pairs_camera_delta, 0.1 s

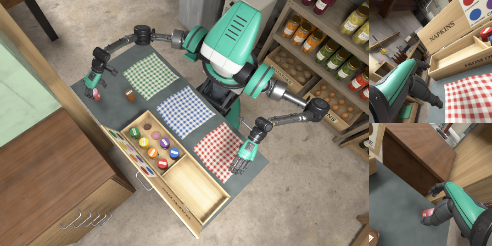R -455 -165 1259, -4 38 92, -66 68 -31, 70, tips 15 4 125, 24 89 126, 6 89 126, -10 40 66, -21 39 60. L 244 181 1135, -23 61 75, 47 -61 64, 96, tips 15 12 123, 21 -106 124, 4 -106 125, -13 -107 122, -28 -104 102. Base. Camera 1264, 5 -37 -93

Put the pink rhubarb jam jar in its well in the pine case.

R: position x=-39 y=-24 z=+13 rotation rx=-0.2 ry=+1.0 rz=+3.9 grip=-1 thumb thumb_x=+0 thumb_y=+1 thumb_z=+0 index index_x=+0 index_y=-1 index_z=+0 middle middle_x=+0 middle_y=+0 middle_z=+0 ring ring_x=+0 ring_y=+0 ring_z=+0 little little_x=+0 little_y=+0 little_z=+0 | L: position x=+0 y=+0 z=+1 rotation rx=+0.1 ry=+0.0 rz=+0.0 | base forward=+0 left=+0 turn_left=+0.0
